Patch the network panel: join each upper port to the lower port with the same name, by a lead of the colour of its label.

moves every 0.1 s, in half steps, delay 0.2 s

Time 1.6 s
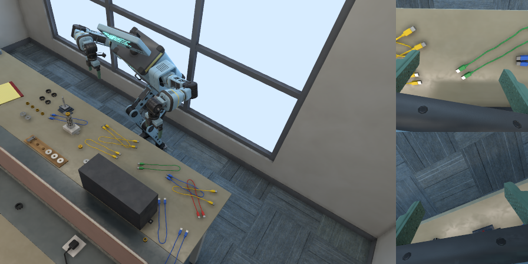C547 R355848702500600500569499427110e316805768 L474842563500600500568500427110e526799619

hold
R500494500e498506496 L500494500
R500482500e495512490 L500482500e501486501
R500468500e497508489 L500466500e501470501
R500454500499500501500e498496487 L501454501499500501500e500458503
R500446500e501490487 L500446500e499452504
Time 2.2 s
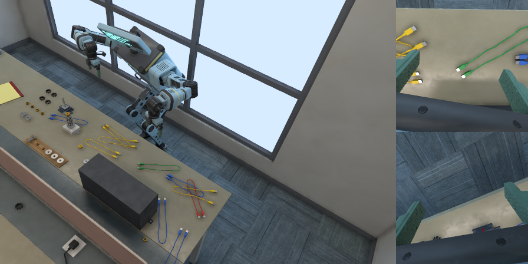C547 R355843702500600500569499427110e315806767 L474838563500600500568500427110e526796619

R501450501e502484489 L500450500e497452503
R500456500e504478493 L500456500e497454503
R500462500e503478494 L500462500e499460501
R501462499e504478493 L500460500e497458500
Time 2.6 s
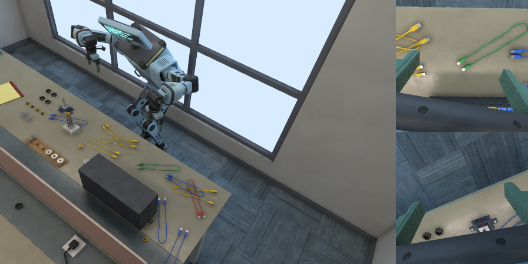C547 R355832703500600499569499427110e316803765 L474826563499600499568500427110e526785620

R500460500e504478493 L500460500e496456502
R500466500e504484493 L500466500e497460500
R499478499e503490494 L500478500501500499500e499464499
R500492497501500499500e503500494 L499492499
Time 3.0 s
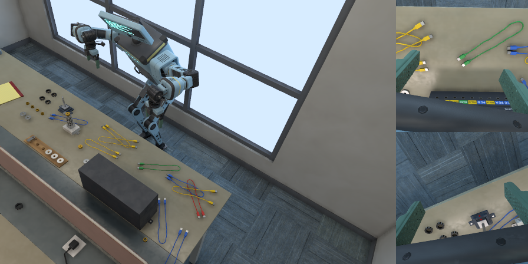C547 R355824703500600499569499427110e317798763 L474818563499600499568500427110e525776620

Re500508497
hold
hold
hold
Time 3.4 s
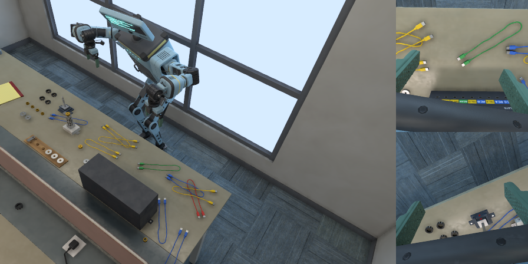C547 R355823702501600500569499427110e317799763 L474817563500600500568500427110e525773620

hold
L501500499
L505500494497500503500
L512500489495498506500
L518502484493498507500
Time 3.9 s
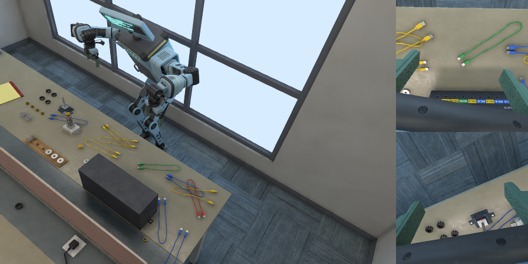C547 R355823702501600500569499427110e317799763 L474817563500600500568500427110e526774620

L520506478492498512500e523518507
L523506472489498515500e527520511
L524508470487500515500e530528511
L521512468485500516500e529538507
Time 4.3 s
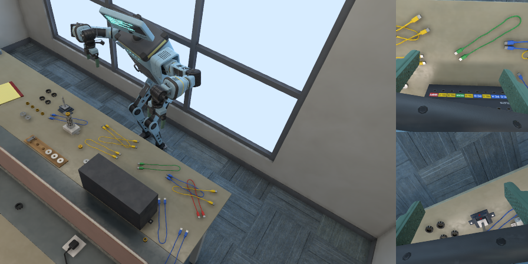C547 R355823702501600500569499427110e317799763 L478818559492599494569501428110e531778622

L515516465485500516500e526546504
L508520464484502518500e523546505
L500520465484504518500e519550503
L491518465484506518500e511552499
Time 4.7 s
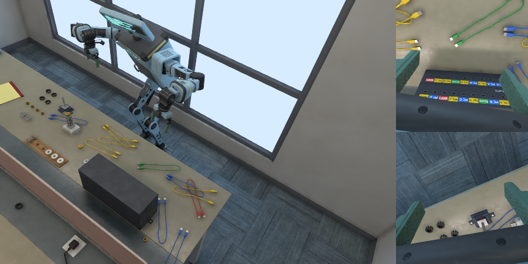C547 R355823702501600500569499427110e317799763 L482821551479596483569502428110e536787623

L483518465482506516500
L474516469482508516500
L466510472484508515500
L462506474484508512500e488542486
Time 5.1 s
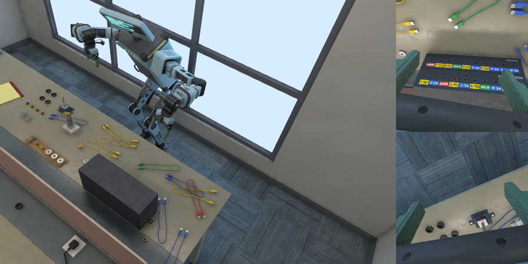C547 R355823702501600500569499427110e317799763 L480825544466590472565502424110e538798622

Re499500499 L462504476486508509500e485540487
L466500480489506509500e485528489
L468496485489506509500e488520492
L477500490493504505500e493510493
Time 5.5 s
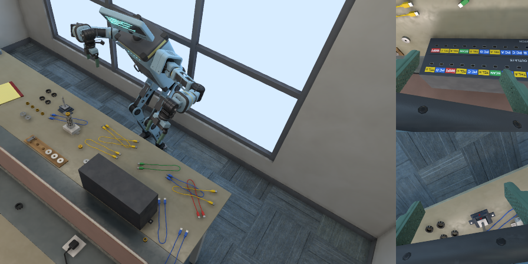C547 R355823702501600500569499427110e317799762 L472826538456583465561499420110e535806619

L487498494496502502500e494506497
Le497502497
L500500500
hold
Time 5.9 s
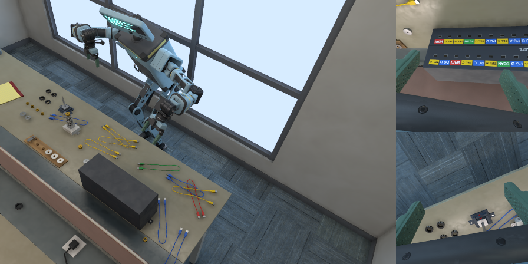C547 R355823702501600500569499427110e317799762 L467826536453580463558497419110e533808618

hold
R476508505497506503500e497486527
R451516512495514506500e493478558
R433522518492520506500e494472578
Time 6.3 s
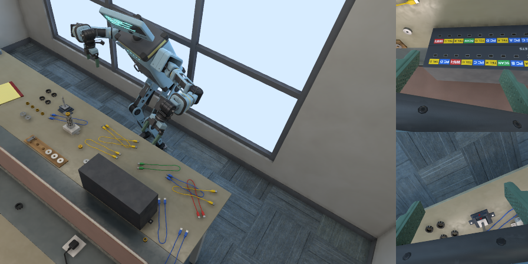C547 R353824702500600499567500426110e316798765 L468826536453580463559497419110e533807618

R420528520492520506500e498480577
R412532523493522507500e499504569
R406534523492524509460e502516561
R403534523492524509460
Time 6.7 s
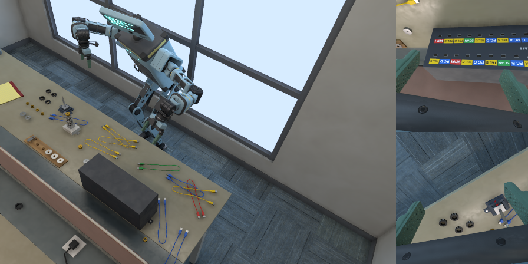C547 R336830707494600494555498416110e316795781 L468826537453580463559497419110e533808618

R403532523493522510460
R405534525495522512460
R405534525493524510460
R403534523493524510464
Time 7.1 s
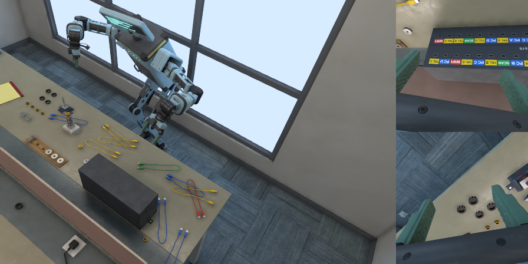C547 R315837712486599491539497408064e317800792 L468826537453580463559497419110e533808618

R403534523496524510500
R402532525498524511500
R405532525496524513500e504508514
R405534525495524512500e504506514
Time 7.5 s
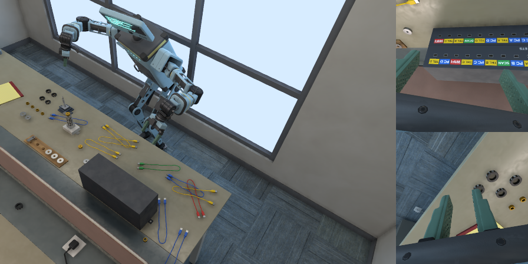C547 R293845717477597491522496402028e318804798 L468826536453580463559497419110e533808618

R404532526495524512500e500508500
R404532526498524511500e498512496 Le500502503
R405532525499524513500e496512486
R410532522499522513500e496512483 L499502501500502500500
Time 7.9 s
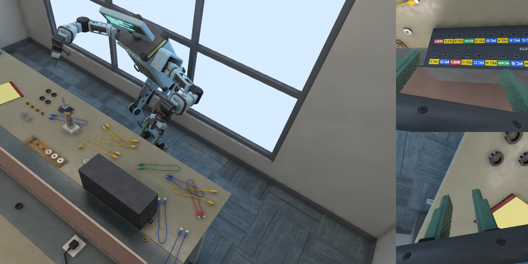C547 R271852723467594494503494400028e318805799 L468826536453580463559497419110e533807618

R417526520498522511500
R434522516499520510500 L500500500
R450516514499516510500
R472508504
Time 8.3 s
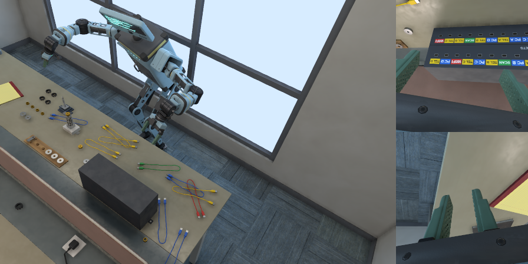C547 R253858728460591500487494401028e317808794 L467826537452580463558497418110e533808618

hold
R501498499500502500500
hold
hold
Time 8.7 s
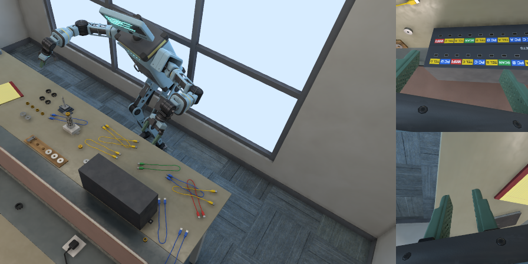C547 R250859729457590501483493402028e317809793 L467826537452580463558497419110e533808618

hold
B501502501
B502506503
B503510504
B504515506
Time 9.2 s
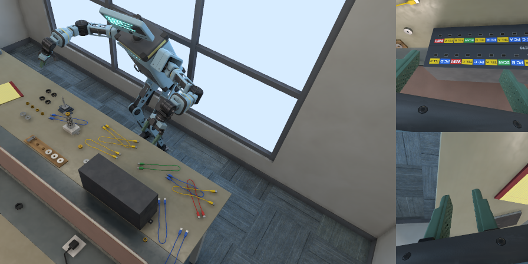C547 R250859727457590501483493402028e317809791 L468826536452580463558497419110e534808617

B505519508
B506522510
B507525511
B508528512
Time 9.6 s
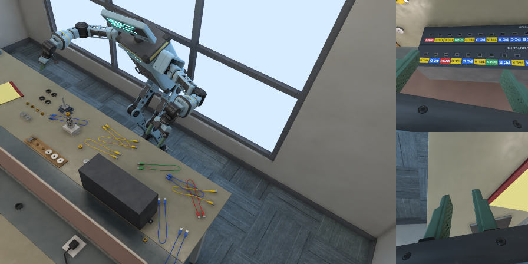C547 R255859715457590500486493401028e320809781 L477826529453580462560497420110e541808612

B509531513
B509533514
B510535515
R500500500 B510537516
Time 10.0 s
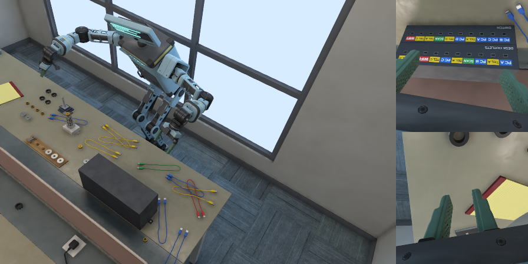C547 R263859695457590498489493401028e325809763 L492826518455580460563497423110e553808603

B510537516
B510537516
B511537516
B510536515
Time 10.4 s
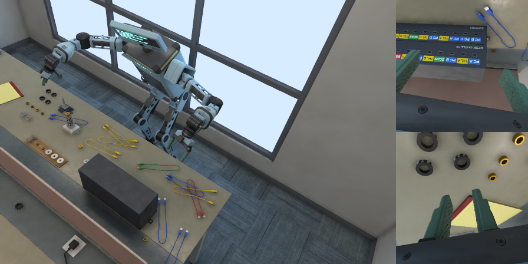C547 R273859670458590496494493400028e332809741 L512826505457580458567497426110e568808593

B510535515
B509534514
B509532514
B508529513
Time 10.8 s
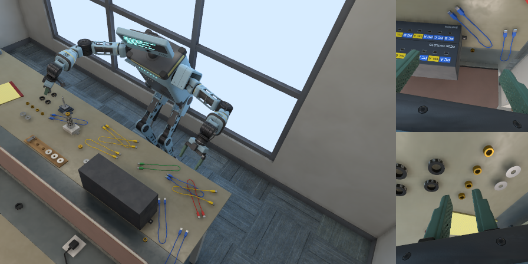C547 R285859648458590494499493400028e340809721 L531826493459580456570497429110e582808584

B508526511
B507523510
B505520508
B504516507
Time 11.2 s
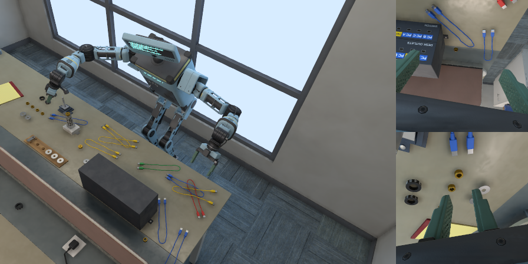C547 R294859630458590493503493400028e347809706 L545826485460580454573497432110e594808578

B503512505
B502507503
hold
hold
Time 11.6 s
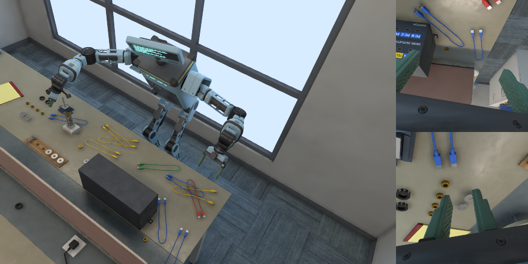C547 R299859623458590492504493400028e350809700 L552826481461580454574497433110e599808575

hold
hold
hold
R501540501
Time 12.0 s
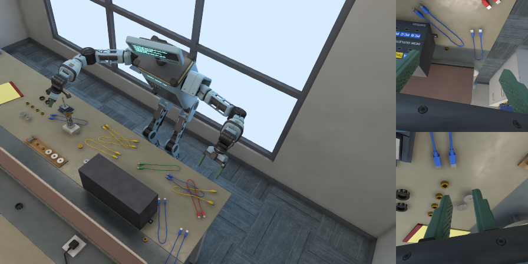C547 R298859623458590492504493400028e350809700 L552826482461580454574497433110e599808575

R503580503
R504594504
R503584503
R501552501
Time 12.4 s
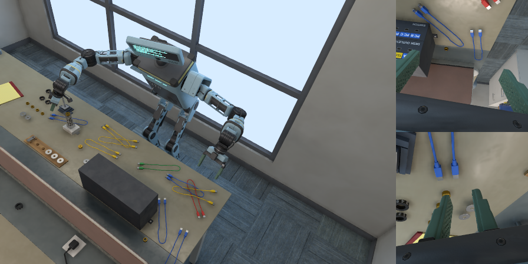C547 R299876624458590492504493400028e350814699 L552826482461580454574497433110e599808575

R503518500
R500500500
hold
R496502502
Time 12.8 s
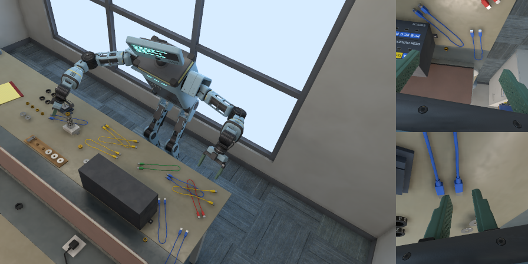C547 R299880624458590492504493400028e351817699 L552826482461580454574497433110e599808575

R483514504500502500500
R471528506499506501500
R471536506499506501500e502510483
R475540504500504503500e503510481
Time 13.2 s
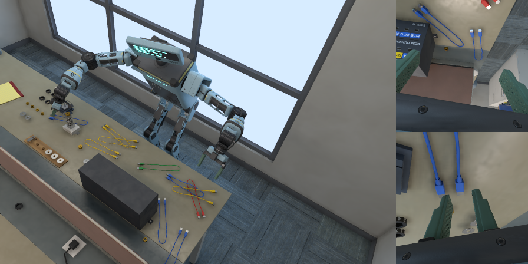C547 R296883624458590493502493400028e351818697 L552826482461580454574497433110e599808575

R486536501
R497530500499502501500
R501518501
R503516503501500499472
